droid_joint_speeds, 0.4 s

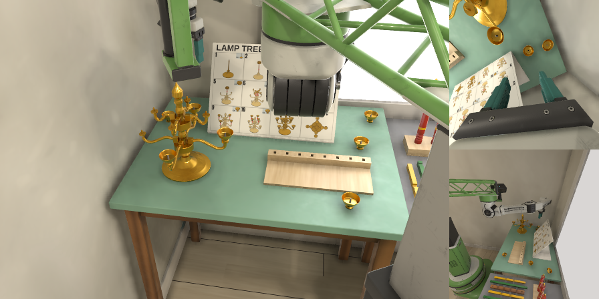R joints 26 98 -96 59 -81 90 -98, 938 67 256, -1 -3 -100, 76 65 -2, 61. Torso joints 411. Base. Camera -251 315 765, 78 -23 -59, -31 -95 -4

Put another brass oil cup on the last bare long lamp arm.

[-0.24, -0.26, -0.12, -0.13, -0.32, -0.46, -1.30, 0.35, 0.000, 0.000, 0.000, 0.000]
